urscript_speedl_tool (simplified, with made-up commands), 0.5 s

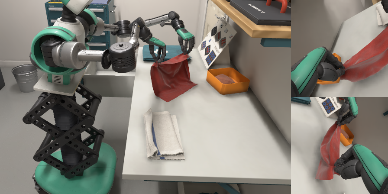R 75 519 1255, 10 99 -13, 92 -4 40, 0, tips 15 38 124, 21 51 126, 3 46 124, -13 47 122, -28 49 109. L 241 527 1399, 12 98 -13, -55 17 82, 0, tips 16 -39 125, 21 -49 125, 3 -49 126, -13 -47 122, -28 -49 109. Base. Camera 1520, 1 51 86, 100 -2 0

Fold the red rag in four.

right: speedl(in_tool([0.189, -0.061, 0.071, 0.05, 0.18, 0.00]), a=5)
right: rq_move(255)
right: set_thumb([0.000, 0.000, 0.000])
right: set_index([0.000, 0.000, 0.000])
right: set_middle([0.000, 0.000, 0.000])
right: set_ring([0.000, 0.000, 0.000])
right: set_little([0.000, 0.000, 0.000])
left: speedl(in_tool([0.026, 0.196, 0.065, -0.18, 0.01, -0.01]), a=5)
left: rq_move(255)
left: set_thumb([0.000, 0.000, 0.000])
left: set_index([0.000, 0.000, 0.000])
left: set_middle([0.000, 0.000, 0.000])
left: set_ring([0.000, 0.000, 0.000])
left: set_little([0.000, 0.000, 0.000])
set_base([0.000, 0.000, 0.000])
